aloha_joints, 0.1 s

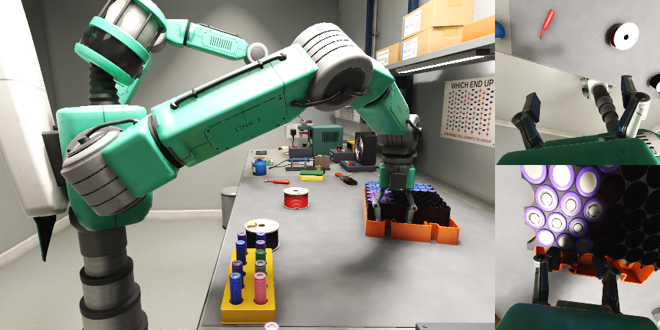R joints 120 23 34 69 -45 -65 -22, 636 -321 36, 0 0 -100, 69 -72 0, 53. L joints 155 -5 16 81 -2 -73 18, 524 145 260, 0 0 -100, 0 -100 0, 116. Torso joints 241. Base. Camera 1 -796 328, 44 87 -20, 89 -46 -3
[2.698, -0.095, 0.284, 1.407, -0.041, -1.282, 0.308, 1.00, 2.087, 0.405, 0.587, 1.209, -0.788, -1.136, -0.386, 0.46, 0.241, 0.000, 0.000, 0.000]

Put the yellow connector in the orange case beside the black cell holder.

[2.698, -0.094, 0.284, 1.407, -0.041, -1.281, 0.308, 1.00, 2.139, 0.401, 0.592, 1.193, -0.762, -1.198, -0.400, 0.46, 0.241, 0.000, 0.000, 0.000]
